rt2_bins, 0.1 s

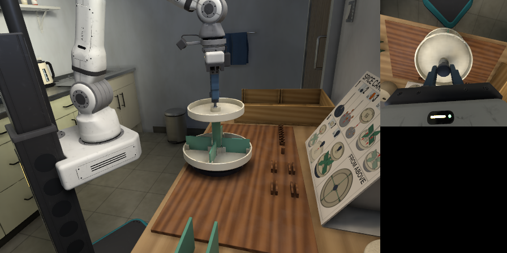R 281 -387 246, -1 0 -100, 69 73 0, 32. Base. Camera -226 -860 428, 60 71 -38, 74 -67 -8

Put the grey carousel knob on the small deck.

0 128 128 125 128 128 128 255 128 128 128
